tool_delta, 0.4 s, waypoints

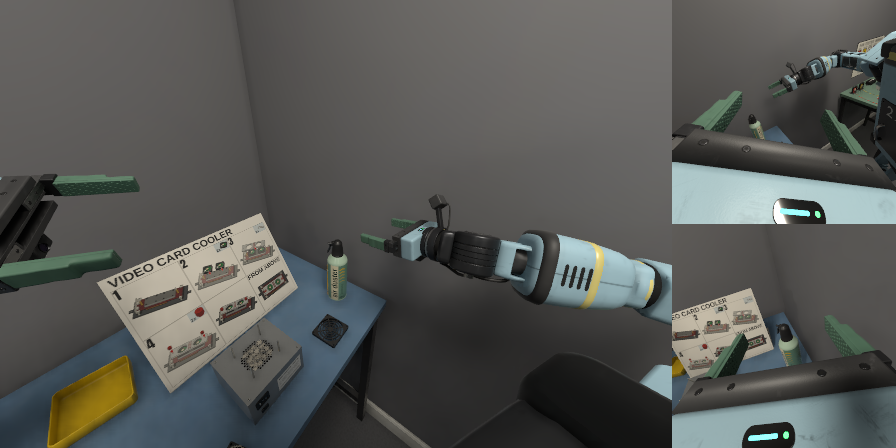R 114 281 482, -64 21 74, 76 -1 65, 107. L -256 118 231, 91 7 40, 35 36 -86, 110. Base. Camera 603, 0 48 88, 100 0 0

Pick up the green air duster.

R377500576511508498500 L500500500 B500500500
